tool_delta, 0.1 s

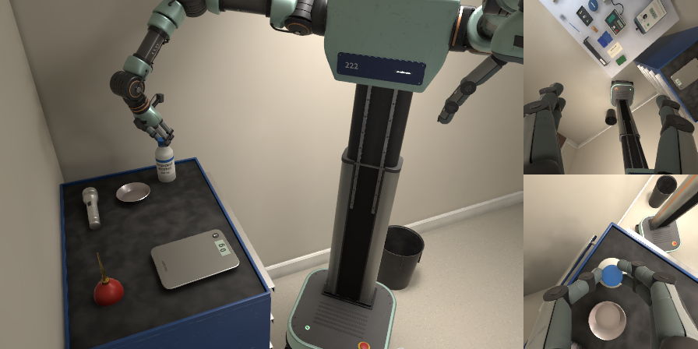R -315 656 1196, 22 91 37, 87 -1 -50, 20, tips 0 -18 144, 12 17 146, -12 20 146. L 334 261 526, 0 100 0, -92 0 38, 126, tips 0 75 145, 12 -74 147, -12 -74 147. Camera 808, 0 55 83, 100 -1 0

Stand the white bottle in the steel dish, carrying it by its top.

R500498492502500495485t500519492i500487496m500483495 L500501500
